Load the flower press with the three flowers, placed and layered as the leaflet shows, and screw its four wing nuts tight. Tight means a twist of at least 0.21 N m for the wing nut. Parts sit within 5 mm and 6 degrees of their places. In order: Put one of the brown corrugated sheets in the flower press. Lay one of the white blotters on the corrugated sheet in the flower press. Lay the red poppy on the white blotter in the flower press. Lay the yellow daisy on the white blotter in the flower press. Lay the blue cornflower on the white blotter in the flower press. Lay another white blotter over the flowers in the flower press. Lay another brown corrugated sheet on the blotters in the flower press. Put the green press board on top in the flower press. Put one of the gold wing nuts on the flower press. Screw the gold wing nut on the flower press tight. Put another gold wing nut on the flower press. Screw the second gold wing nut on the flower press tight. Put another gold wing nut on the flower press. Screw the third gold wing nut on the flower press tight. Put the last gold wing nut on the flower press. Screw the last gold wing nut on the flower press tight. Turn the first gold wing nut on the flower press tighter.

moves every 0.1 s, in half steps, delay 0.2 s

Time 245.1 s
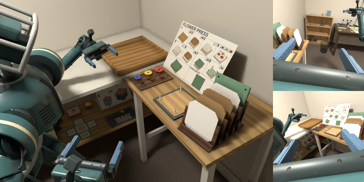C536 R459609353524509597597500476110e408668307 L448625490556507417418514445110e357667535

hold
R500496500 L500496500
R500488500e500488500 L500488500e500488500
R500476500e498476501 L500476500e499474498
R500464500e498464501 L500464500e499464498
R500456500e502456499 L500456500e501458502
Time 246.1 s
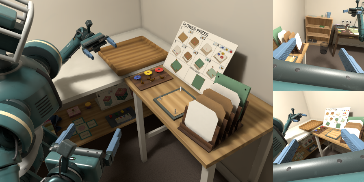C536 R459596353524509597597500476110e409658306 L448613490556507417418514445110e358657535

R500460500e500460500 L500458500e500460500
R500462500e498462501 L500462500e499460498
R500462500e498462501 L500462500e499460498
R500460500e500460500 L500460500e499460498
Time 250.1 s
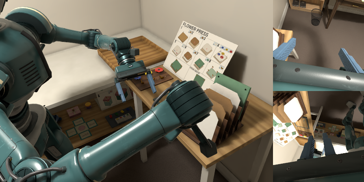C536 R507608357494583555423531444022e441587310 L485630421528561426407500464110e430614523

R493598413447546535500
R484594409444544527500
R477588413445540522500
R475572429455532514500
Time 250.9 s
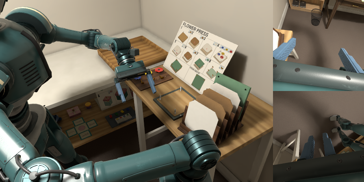C536 R502644325475597501403475498022e442591312 L485630421528561426407500465110e430614523

hold
hold
B502501505
B506502516
L501500502 B511504530
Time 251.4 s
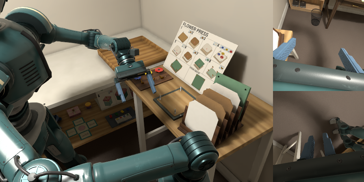C536 R501644325476597500403476498022e441591311 L485630421528561426407500464110e430614523

B515505542
B519507553
B523508562
B525509569
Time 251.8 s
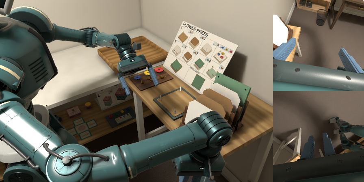C536 R515644341476597497404476488022e453591319 L489630435536561429411500455110e425614529

B526510573
B526511575
B526511573
B525510570
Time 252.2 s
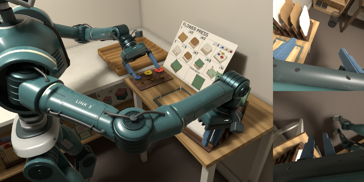C536 R539644379477597492408476468022e482591343 L494630465550561439422500437110e412614543

B523509565
B520507557
B517506547
B513504535
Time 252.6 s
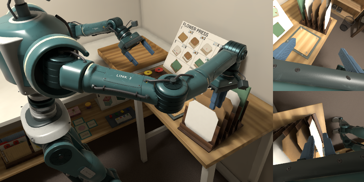C536 R554644420479597488417476450022e506591374 L492630495561561450437500423110e395614555

B508503522
B503501508
hold
hold
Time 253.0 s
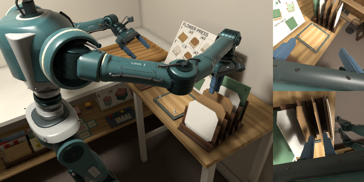C536 R558644439480597486422476443022e516591392 L489630508566561456444500417110e385614559

hold
hold
R497518495
R493534488498500501500
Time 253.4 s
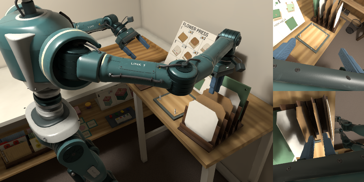C536 R558644439481597486422476443022e516591392 L489630508565561456444500417110e385614559

R490542487
R489542490498500501500
R492538491
R494532494
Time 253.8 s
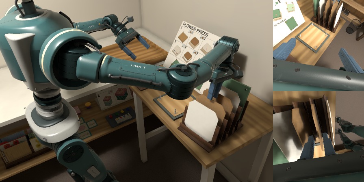C536 R556651437480597485422475443022e516593391 L489630508566561456444500417110e385614559

R496518498
hold
R500500500
R500500500500500500477
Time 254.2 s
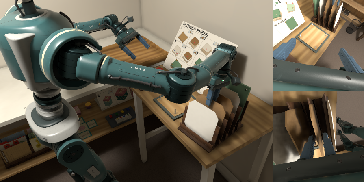C536 R555657435480597485422475443022e515596390 L489630508566561456444500417110e385614559

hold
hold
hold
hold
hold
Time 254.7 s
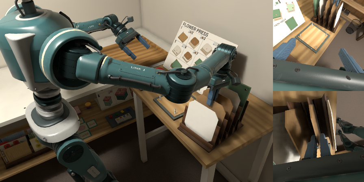C536 R555657435480597485422475443005e515596390 L489630508566561456444500417110e385614559

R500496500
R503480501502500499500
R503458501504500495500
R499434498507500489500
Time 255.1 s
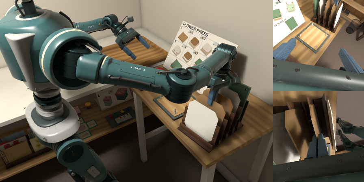C536 R555656435480597485422474443002e515596390 L489630508566561456444500417110e385614559

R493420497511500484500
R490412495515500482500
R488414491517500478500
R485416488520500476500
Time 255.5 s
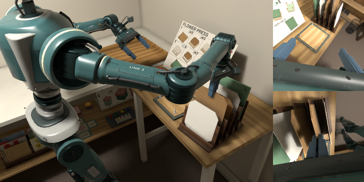C536 R555643435488599490420484442003e514591382 L489630508566561456444500417110e385614559

R483422487519500477500
R484438489515500479500
R489456493512500485500
R495478496506500494500
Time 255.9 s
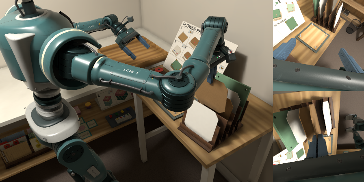C536 R552625433506600504419507441002e510585368 L489630508566561456444500417110e385614559

hold
R501500502500500500500
hold
R498500501
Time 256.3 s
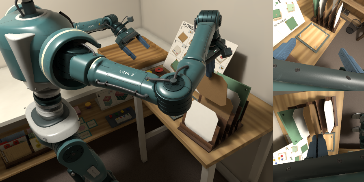C536 R550619432513599509420516442002e508583364 L489630508566561456444500417110e385614559

R495496508510502508500
R491492515519504516500
R486488523530506526500
R481484530540508534500
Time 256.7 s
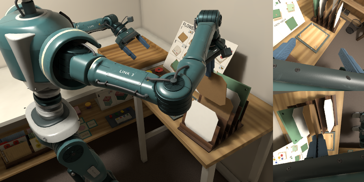C536 R550619433511599512419516443002e508583363 L489630508566561456444500417110e385614559

R478488533543510539500
R475494532544512541500
R471506530541516540500
R471514525540518541500
